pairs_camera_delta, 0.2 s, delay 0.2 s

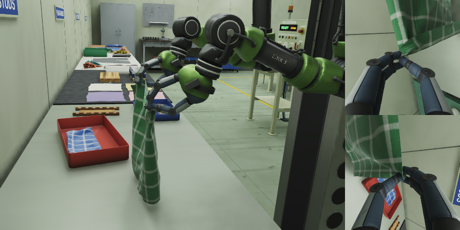R -103 -107 981, -81 55 -20, -46 -81 -36, 0, tips 0 -3 146, 12 6 147, -12 5 147. L -46 -24 726, -85 42 31, 46 88 6, 0, tips 0 1 145, 12 -9 147, -12 -2 146. Base. Camera 1316, 4 -96 -29

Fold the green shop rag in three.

R: position x=+1 y=-16 z=-5 rotation rx=-0.6 ry=-1.1 rz=+3.7 thumb thumb_x=+0 thumb_y=+23 thumb_z=-15 index index_x=+0 index_y=-19 index_z=-10 middle middle_x=+0 middle_y=-18 middle_z=-10 | L: position x=-1 y=+4 z=+5 rotation rx=-4.1 ry=+8.1 rz=+1.6 grip=+1 thumb thumb_x=+0 thumb_y=-21 thumb_z=-13 index index_x=+0 index_y=+20 index_z=-10 middle middle_x=+0 middle_y=+14 middle_z=-8 | base forward=+0 left=+0 turn_left=+0.0
